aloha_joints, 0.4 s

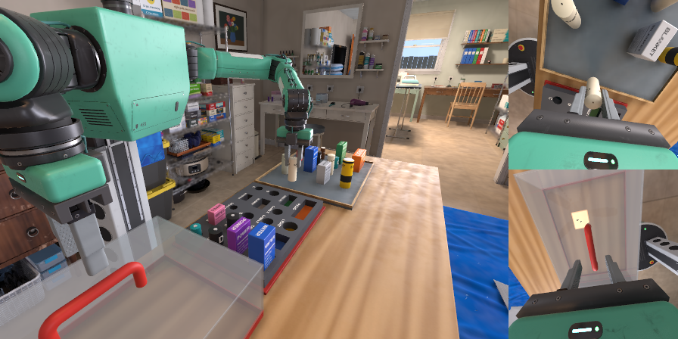R joints 85 97 -87 131 -90 88 -42, 364 -460 409, 0 0 -100, -97 25 0, 46. L joints 86 43 -103 113 81 -77 -25, 509 176 298, 0 0 -100, 99 -11 0, 29. Torso joints 664. Camera 627 -613 608, -29 87 -39, 95 31 -1
[1.493, 0.756, -1.795, 1.977, 1.405, -1.340, -0.438, 0.26, 1.492, 1.692, -1.515, 2.280, -1.578, 1.540, -0.733, 0.42, 0.664]

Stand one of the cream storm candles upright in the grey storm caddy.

[1.504, 0.524, -1.772, 1.941, 1.421, -1.377, -0.296, 0.23, 1.493, 1.693, -1.514, 2.281, -1.576, 1.542, -0.733, 0.42, 0.663]
